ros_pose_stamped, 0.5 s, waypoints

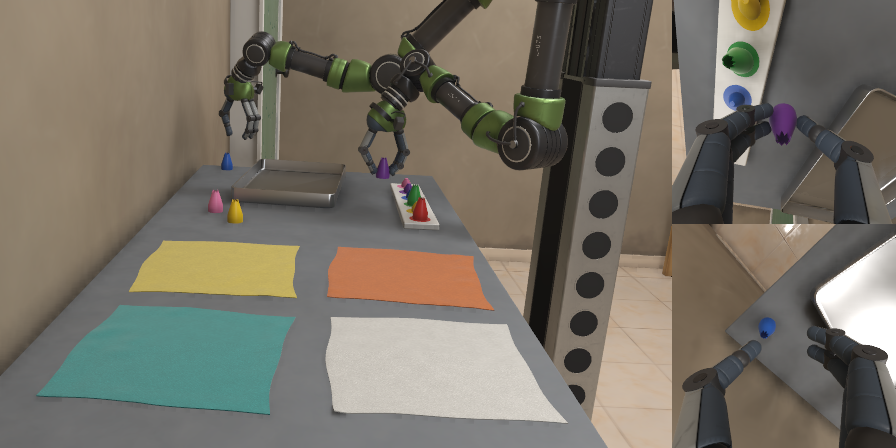R 717 -335 108, 0 1 -100, -82 58 1, 50, tips 0 -34 145, 12 33 146, -12 33 146. L 344 -28 88, 0 1 -100, 98 20 0, 25, tips 0 22 145, 12 -20 146, -12 -21 147. Base. Camera 490 1510 397, -3 -96 -28, -100 1 5
right_pose: {position: {x: 0.7168, y: -0.3354, z: 0.1079}, orientation: {x: -0.459, y: 0.889, z: 0.003, w: 0.000}}
right_gripper: {position: 0.0503}
right_thumb: {thumb_x: 0.0000, thumb_y: -0.0342, thumb_z: 0.1453}
right_index: {index_x: 0.0115, index_y: 0.0332, index_z: 0.1463}
right_middle: {middle_x: -0.0115, middle_y: 0.0332, middle_z: 0.1463}
left_pose: {position: {x: 0.3439, y: -0.0283, z: 0.0881}, orientation: {x: -0.634, y: -0.773, z: -0.003, w: 0.002}}
left_gripper: {position: 0.0254}
left_thumb: {thumb_x: 0.0000, thumb_y: 0.0221, thumb_z: 0.1449}
left_index: {index_x: 0.0115, index_y: -0.0200, index_z: 0.1460}
left_middle: {middle_x: -0.0115, middle_y: -0.0207, middle_z: 0.1466}
base: {forward: 0.0000, left: 0.0000, turn_left: 0.000}

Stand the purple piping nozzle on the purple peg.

right_pose: {position: {x: 0.7168, y: -0.3353, z: 0.1080}, orientation: {x: -0.459, y: 0.889, z: 0.003, w: 0.000}}
right_thumb: {thumb_x: 0.0000, thumb_y: -0.0345, thumb_z: 0.1453}
right_index: {index_x: 0.0115, index_y: 0.0325, index_z: 0.1467}
right_middle: {middle_x: -0.0115, middle_y: 0.0325, middle_z: 0.1467}
left_pose: {position: {x: 0.2829, y: -0.0949, z: 0.0866}, orientation: {x: -0.658, y: -0.753, z: 0.000, w: 0.003}}
left_gripper: {position: 0.0220}
left_thumb: {thumb_x: 0.0000, thumb_y: 0.0200, thumb_z: 0.1443}
left_index: {index_x: 0.0115, index_y: -0.0193, index_z: 0.1455}
left_middle: {middle_x: -0.0115, middle_y: -0.0183, middle_z: 0.1459}
base: {forward: 0.0000, left: -0.0001, turn_left: 0.000}
